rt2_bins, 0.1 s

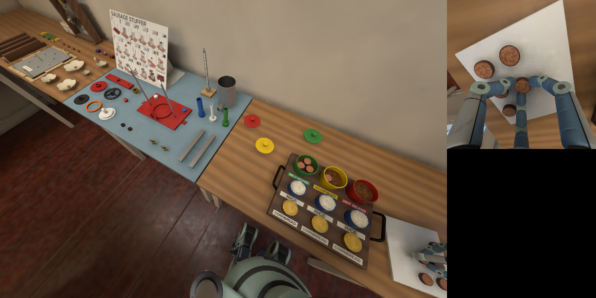R 285 -360 26, -1 1 -100, 68 74 0, 25, tips 0 -19 146, 19 11 146, -17 10 146. Base. Camera 33 242 613, 42 24 -88, 50 -87 0

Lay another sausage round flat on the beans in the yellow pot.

0 129 130 138 128 128 128 237 128 127 129 130 129 129 127 129 129 128 128 128
